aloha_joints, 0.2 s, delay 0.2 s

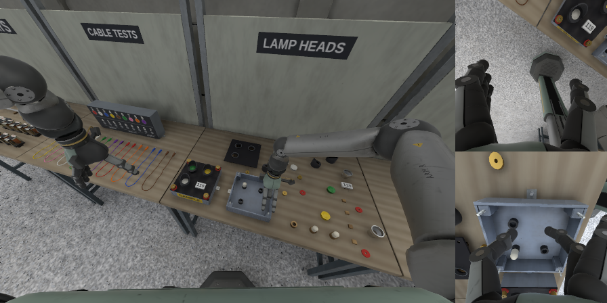R joints 90 32 -123 93 -57 -2 -19, 518 -207 105, -1 0 -100, -98 18 1, 44, tips 0 -32 145, 23 103 129, 0 30 147, -23 102 129. L joints 149 63 -142 121 -81 22 -122, 424 380 391, -1 0 -100, 17 -98 0, 126, tips 0 76 145, 23 -74 147, 0 -74 147, -23 -74 147. Torso joints 925. Base. Camera 136 0 802, 69 -1 -73, -1 -100 0
[2.603, 1.103, -2.481, 2.109, -1.416, 0.379, -2.131, 1.00, 0.000, 0.076, 0.145, 0.023, -0.074, 0.147, 0.000, -0.074, 0.147, -0.023, -0.074, 0.147, 1.565, 0.562, -2.145, 1.621, -0.999, -0.031, -0.335, 0.35, 0.000, -0.032, 0.145, 0.023, 0.103, 0.129, 0.000, 0.030, 0.147, -0.023, 0.102, 0.129, 0.925, 0.000, 0.000, 0.000]

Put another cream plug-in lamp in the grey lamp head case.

[2.602, 1.102, -2.481, 2.108, -1.416, 0.378, -2.131, 1.00, 0.000, 0.076, 0.145, 0.023, -0.074, 0.147, 0.000, -0.074, 0.147, -0.023, -0.074, 0.147, 1.565, 0.856, -2.147, 1.839, -1.016, -0.145, -0.608, 0.36, 0.000, -0.032, 0.145, 0.023, 0.103, 0.129, 0.000, 0.030, 0.147, -0.023, 0.103, 0.129, 0.925, 0.000, 0.000, 0.000]
